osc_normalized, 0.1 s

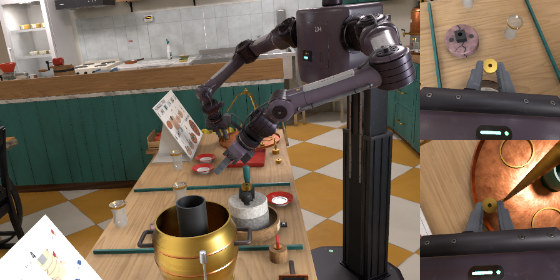R 267 -612 37, -37 -34 -87, -68 73 0, 22. L 592 154 192, 49 -51 -71, -71 -70 0, 22. Base. Camera 1010 1233 651, -33 -90 -30, -92 37 -10

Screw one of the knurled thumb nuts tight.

[0.004, -0.007, -0.001, 0.012, 0.002, -0.194, 0.73, 0.000, 0.000, 0.000, 0.000, 0.000, 0.000, 0.76, 0.000, 0.000, 0.000]
